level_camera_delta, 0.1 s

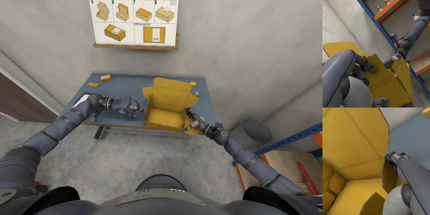R 116 544 338, -97 22 9, 8 -3 100, 96, tips 15 -33 109, 21 127 109, 4 127 111, -12 122 112, -27 120 90. L -121 479 333, 69 72 -4, -72 69 5, 32, tips 15 -17 124, 14 -85 126, 6 -43 74, -10 -40 66, -22 -39 59. Base. Head 0 52. Camera 1433, 0 79 62, 100 0 0

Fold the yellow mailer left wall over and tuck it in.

R497510497494499506500t500501501i500499501r500500500l499499502 L504487501500500500499t500500500i500503499m500500500r499500500l501500500 E500500
